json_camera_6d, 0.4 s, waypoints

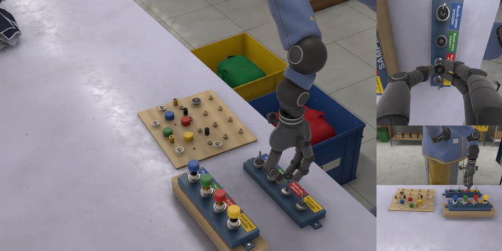R 258 127 1634, 5 78 62, 87 -34 36, 19, tips 0 -23 176, 15 19 178, -15 20 177. Base. Camera 2124, -4 -78 -62
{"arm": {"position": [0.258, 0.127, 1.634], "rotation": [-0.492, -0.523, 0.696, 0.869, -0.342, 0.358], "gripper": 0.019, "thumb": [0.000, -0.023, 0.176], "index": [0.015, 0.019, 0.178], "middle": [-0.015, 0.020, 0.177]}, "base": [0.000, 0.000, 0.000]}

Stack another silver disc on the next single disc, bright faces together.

{"arm": {"position": [0.260, 0.138, 1.643], "rotation": [-0.492, -0.522, 0.696, 0.869, -0.342, 0.358], "gripper": 0.005, "thumb": [0.000, -0.015, 0.173], "index": [0.015, 0.012, 0.175], "middle": [-0.015, 0.013, 0.175]}, "base": [0.000, 0.000, 0.000]}
